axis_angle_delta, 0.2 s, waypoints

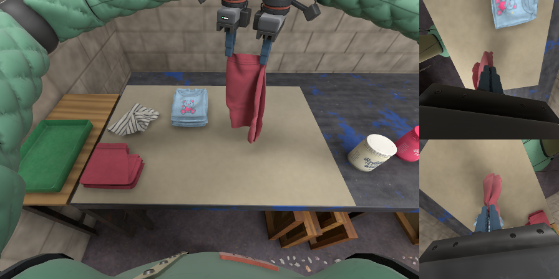R 655 -161 1243, 0 -1 -100, -90 43 0, 5. L 700 -64 1244, 0 0 -100, 91 -42 0, 3. Base. Head 0 52. Camera 141 -2 1521, 61 0 -79, 0 -100 0

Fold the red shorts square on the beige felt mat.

right position: -0.1 0.1 0.0; rotation: 0.13 0.15 0.98 0.5; gripper: 0.0
left position: 0.0 0.1 0.1; gripper: 0.6
base: 0.0 0.0 0.0
